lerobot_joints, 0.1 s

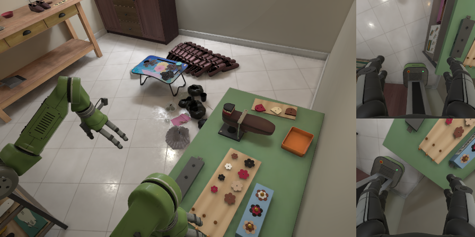R joints 21 -33 93 58 113 159 151, 423 -320 1050, 3 3 -100, 51 -86 -1, 126, tips 18 -74 147, 18 74 147, -18 74 147, -18 -74 147. L joints -12 25 45 42 130 139 -130, 625 69 1050, 7 -7 -100, 0 -100 7, 126, tips 18 74 147, 18 -74 147, -18 -74 147, -18 74 147. Torso joints 801. Base. Camera 320 -469 1669, 57 37 -73, 43 -90 -12
{"right_j1.pos": 20.8, "right_j2.pos": -33.4, "right_j3.pos": 93.2, "right_j4.pos": 57.6, "right_j5.pos": 113.1, "right_j6.pos": 158.5, "right_j7.pos": 150.5, "right_grip.pos": 100, "right_thumb_x.pos": 18.4, "right_thumb_y.pos": -73.8, "right_thumb_z.pos": 146.7, "right_index_x.pos": 18.4, "right_index_y.pos": 73.6, "right_index_z.pos": 146.7, "right_middle_x.pos": -18.4, "right_middle_y.pos": 73.6, "right_middle_z.pos": 146.7, "right_ring_x.pos": -18.4, "right_ring_y.pos": -73.6, "right_ring_z.pos": 146.7, "left_j1.pos": -11.8, "left_j2.pos": 25.5, "left_j3.pos": 45.4, "left_j4.pos": 42.3, "left_j5.pos": 129.8, "left_j6.pos": 139.1, "left_j7.pos": -130.5, "left_grip.pos": 100, "left_thumb_x.pos": 18.4, "left_thumb_y.pos": 74.0, "left_thumb_z.pos": 146.6, "left_index_x.pos": 18.4, "left_index_y.pos": -74.1, "left_index_z.pos": 146.5, "left_middle_x.pos": -18.4, "left_middle_y.pos": -74.1, "left_middle_z.pos": 146.5, "left_ring_x.pos": -18.4, "left_ring_y.pos": 74.1, "left_ring_z.pos": 146.5, "t1.pos": 801.1, "forward.pos": 0.0, "left.pos": 0.0, "turn_left.pos": 0.0}

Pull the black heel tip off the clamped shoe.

{"right_j1.pos": 20.5, "right_j2.pos": -33.1, "right_j3.pos": 93.1, "right_j4.pos": 57.5, "right_j5.pos": 113.0, "right_j6.pos": 158.5, "right_j7.pos": 150.8, "right_grip.pos": 100, "right_thumb_x.pos": 18.4, "right_thumb_y.pos": -73.8, "right_thumb_z.pos": 146.7, "right_index_x.pos": 18.4, "right_index_y.pos": 73.6, "right_index_z.pos": 146.7, "right_middle_x.pos": -18.4, "right_middle_y.pos": 73.6, "right_middle_z.pos": 146.7, "right_ring_x.pos": -18.4, "right_ring_y.pos": -73.6, "right_ring_z.pos": 146.7, "left_j1.pos": -11.6, "left_j2.pos": 25.8, "left_j3.pos": 45.1, "left_j4.pos": 42.1, "left_j5.pos": 130.1, "left_j6.pos": 138.8, "left_j7.pos": -130.4, "left_grip.pos": 100, "left_thumb_x.pos": 18.4, "left_thumb_y.pos": 74.0, "left_thumb_z.pos": 146.6, "left_index_x.pos": 18.4, "left_index_y.pos": -74.1, "left_index_z.pos": 146.5, "left_middle_x.pos": -18.4, "left_middle_y.pos": -74.1, "left_middle_z.pos": 146.5, "left_ring_x.pos": -18.4, "left_ring_y.pos": 74.1, "left_ring_z.pos": 146.5, "t1.pos": 801.1, "forward.pos": 6.6, "left.pos": 9.3, "turn_left.pos": -1.0}
